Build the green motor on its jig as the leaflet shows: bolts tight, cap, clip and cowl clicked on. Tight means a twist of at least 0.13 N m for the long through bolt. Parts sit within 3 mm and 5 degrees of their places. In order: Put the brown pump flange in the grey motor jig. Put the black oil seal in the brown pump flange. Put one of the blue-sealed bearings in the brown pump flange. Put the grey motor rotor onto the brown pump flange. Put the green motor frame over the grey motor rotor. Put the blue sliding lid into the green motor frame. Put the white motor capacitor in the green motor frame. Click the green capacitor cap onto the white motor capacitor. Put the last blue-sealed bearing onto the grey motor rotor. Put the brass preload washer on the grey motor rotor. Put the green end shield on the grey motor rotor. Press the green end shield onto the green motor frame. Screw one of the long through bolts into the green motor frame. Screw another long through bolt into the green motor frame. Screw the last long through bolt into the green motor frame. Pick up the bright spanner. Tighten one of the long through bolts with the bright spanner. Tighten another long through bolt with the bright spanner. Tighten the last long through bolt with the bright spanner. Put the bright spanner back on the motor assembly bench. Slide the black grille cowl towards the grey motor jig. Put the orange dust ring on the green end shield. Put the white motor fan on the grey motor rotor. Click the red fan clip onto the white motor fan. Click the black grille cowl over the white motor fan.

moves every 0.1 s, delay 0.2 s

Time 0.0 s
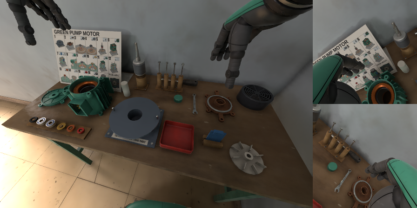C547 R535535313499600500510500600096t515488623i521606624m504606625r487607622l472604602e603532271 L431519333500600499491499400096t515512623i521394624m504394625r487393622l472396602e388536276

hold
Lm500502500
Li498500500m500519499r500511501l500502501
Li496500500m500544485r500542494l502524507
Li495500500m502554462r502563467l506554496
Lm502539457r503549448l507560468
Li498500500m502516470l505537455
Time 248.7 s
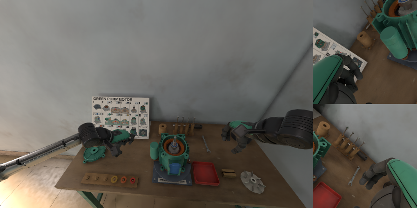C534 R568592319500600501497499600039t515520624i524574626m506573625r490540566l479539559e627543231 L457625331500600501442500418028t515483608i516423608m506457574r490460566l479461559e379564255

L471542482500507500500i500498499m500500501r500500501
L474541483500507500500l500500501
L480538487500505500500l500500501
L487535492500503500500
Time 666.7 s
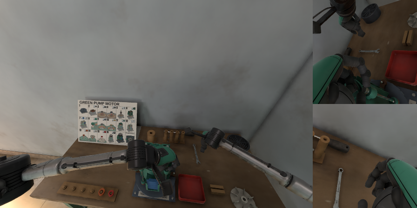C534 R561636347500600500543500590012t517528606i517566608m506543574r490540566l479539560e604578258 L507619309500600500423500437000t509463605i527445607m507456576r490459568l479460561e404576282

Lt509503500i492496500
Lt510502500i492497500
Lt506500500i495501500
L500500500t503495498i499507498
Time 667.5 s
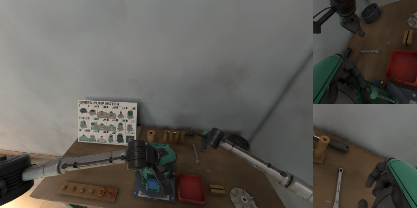C534 R561636347500600500543500590012t517528606i517566608m506543574r490540566l479539560e604578258 L507619309500600501423500437000t519465605i520443607m507456576r490459568l479460561e404576282

Lt499489495
Lt499489495i503512494
Lt499488495
hold
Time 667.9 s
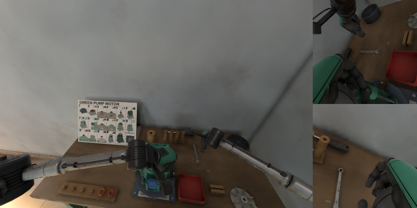C534 R561636347500600500543500590012t517528606i517566608m506543574r490540566l479539560e604578258 L507619309500600501423500437000t517464606i519443608m507456576r490459568l479460561e404576282

Lt500488495i497511494
Lt501488495
hold
Lt498501499i507501498
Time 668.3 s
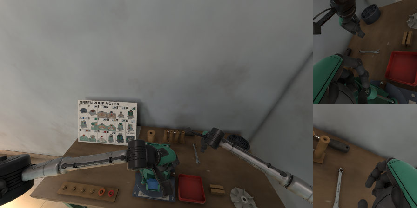C534 R561636347500600501543500590012t517528606i517566608m506543574r490540566l479539560e604578258 L508618308500600500422501437000t511463606i520444609m507456576r490459568l479460561e404577283

Lt496502499i509499498
Lt496502500i507498499
Lt501503500i500495500
Lt507503500i494495500
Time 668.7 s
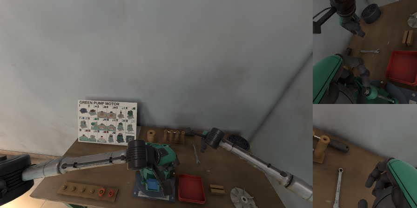C534 R561636347500600500543500590012t517528606i517566608m506543574r490540566l479539560e604578258 L507619309500600500423500437000t509464605i526444608m507456576r490459568l479460561e404576282

Lt509503500i491496500
Lt508501500i494499500
Lt504497499i497505499
Lt502491497i501511496
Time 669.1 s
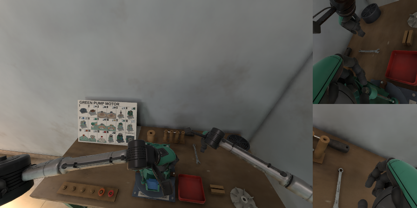C534 R561636347500600500543500590012t517528606i517566608m506543574r490540566l479539560e603578258 L507619309500600500423500437005t516467605i520439608m507456576r490459568l479460561e404576282

Lt501488496i502513495
Lt498490496i502512495
hold
Lt498489495i502512493
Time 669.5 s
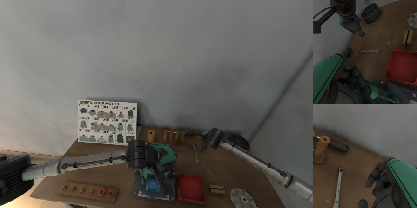C534 R561636347500600500543500590012t517528606i517566608m506543574r490540566l479539560e604578258 L507619309500600501423500437000t519465606i519443608m507456576r490459568l479460561e404576282

hold
Lt499488494
hold
Lt500487495i502512494
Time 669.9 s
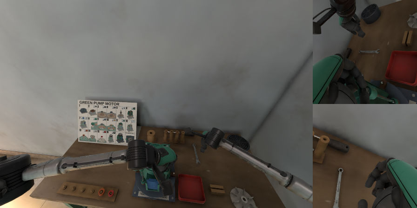C534 R561636347500600500543500590012t517528606i517566608m506543574r490540566l479539560e604578258 L507619308500600500423500437000t516464606i518443609m507456576r490459568l479460561e404576282

hold
hold
Lt496499500i508503499
Lt494502499i510500498
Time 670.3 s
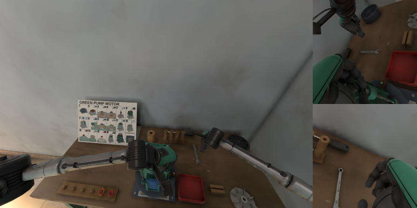C534 R561636347500600500543500590012t517528606i517566608m506543574r490540566l479539560e604578258 L507619308500600501423500437000t513463607i518443609m507456576r490459568l479460561e404576282

hold
Lt499503500i501496500
Lt505503500i496496501
Lt509503500i492496500
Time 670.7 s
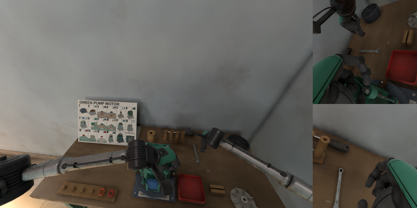C534 R561636347500600500543500590012t517528606i517566608m506543574r490540566l479539560e604578258 L507619308500600500423500437001t508465606i528443607m507456576r490459568l479460561e404576282

Lt509502500i492498500
Lt505499499i495502499
Lt502493498i499508498
Lt501489496i502513496
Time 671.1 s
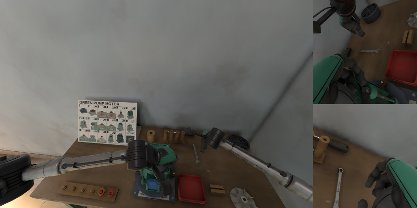C534 R561636347500600500543500590012t517528606i517566608m506543574r490540566l479539560e604578258 L507619309500600500423500437004t518467606i518439608m507456576r490459568l479460561e404576282

Lt499490496i502512495
hold
Lt498489495
hold
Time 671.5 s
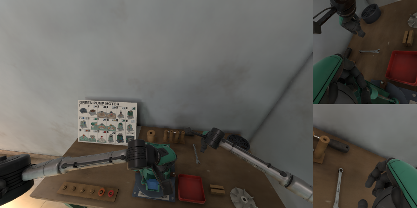C534 R561636347500600500543500590012t517528606i517566608m506543574r490540566l479539560e604578258 L507619309500600501423500437000t517464606i518443609m507456576r490459568l479460561e404576282

Lt498489495i502512493
Lt499488495
hold
Li503512494
Lt500488495
Lt501490496i502511495
Lt499494498i499506496
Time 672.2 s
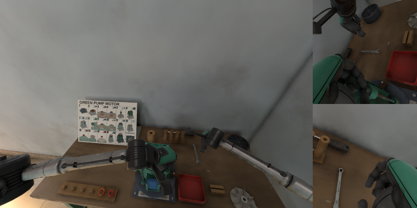C534 R561636347500600500543500590012t517528606i517566608m506543574r490540566l479539560e604578258 L507619309500600501423500437000t515463606i520443609m507456576r490459568l479460561e404576282

Lt495500499i501499498
Lt494503500i502496499
Lt497503500i502495500
Lt503504500i498495501
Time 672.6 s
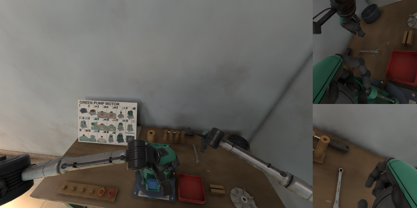C534 R561636347500600500543500590012t517528606i517566608m506543574r490540566l479539560e604578258 L507619308500600501423500437000t510462605i526446607m507456576r490459568l479460561e404576282

Lt508503500i494496500
Lt508503500i492497500
Lt499500500i501500500
Lt500501501i500499501m500500499r500500499l500501499
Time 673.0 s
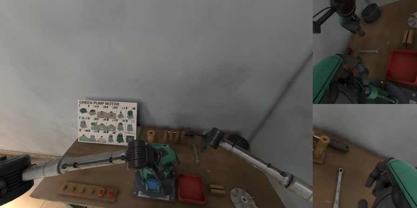C534 R561636347500600500543500590012t517528606i517566608m506543574r490540566l479539560e604578258 L507619309500600500423500437004t514467605i523440607m507456576r490459568l479460561e404576282

Lt502502501i498498500m500500498r500500498
hold
L500500500t502503500i497497500
Li498498500
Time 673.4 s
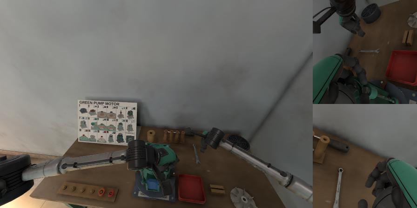C534 R561636347500600500543500590012t517528606i517566608m506543574r490540566l479539560e604578258 L507619309500600500423500437007t516468606i520438608m507456575r490459567l479460560e404576282

L500501500
hold
hold
L500500500
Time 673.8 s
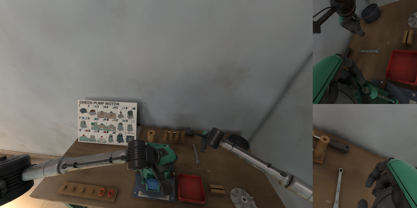C534 R561636347500600500543500590012t517528606i517566608m506543574r490540566l479539560e604578258 L507619309500600500423500437010t517471606i518435608m507456574r490459566l479461560e404577282

L500501500
hold
hold
L500500500
hold
L500501500
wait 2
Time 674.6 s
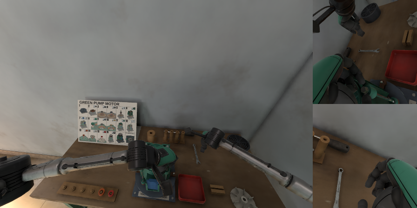C534 R561636347500600500543500590012t517528606i517566608m506543574r490540566l479539560e604578258 L507620309500600500423500437010t517471606i518435608m507456574r490459566l479461560e404577282

L500500500
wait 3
L500499500
L500498500
L500497500
L500497499
